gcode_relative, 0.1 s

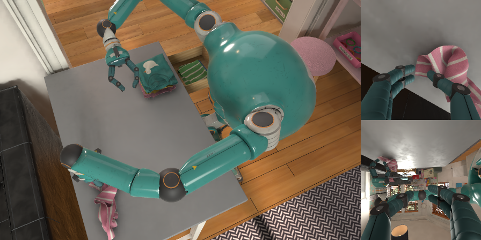R 463 -110 897, -11 93 -35, -99 -11 0, 28, tips 0 -23 146, 12 22 146, -12 22 147. L 673 148 734, 1 -2 -100, -63 78 -2, 24, tips 0 21 145, 12 -20 146, -12 -20 146. Base. Camera 480 542 1740, -16 -47 -87, -95 30 2

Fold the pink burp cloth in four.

T2 G91 G1 X-2.0 Y1.2 Z-3.1 A0.0 B0.0 C0.0 S24.3
